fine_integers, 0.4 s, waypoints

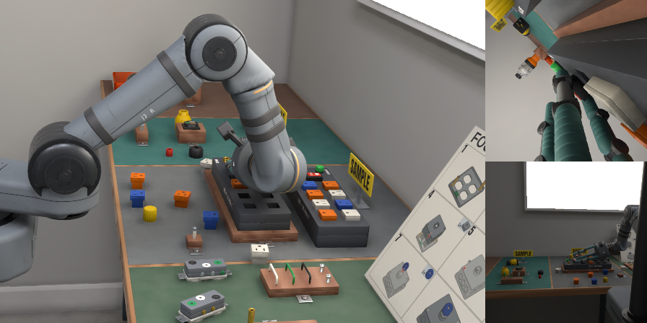R 553 240 897, 0 96 -28, 0 -28 -96, 39. Base. Camera 229 -1182 1425, 21 91 -34, 98 -20 7
55338,24043,89711,-18598,3,-35,3947,0,0,0

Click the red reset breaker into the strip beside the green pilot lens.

55324,24047,89729,-18595,62,-87,4546,0,-19,0
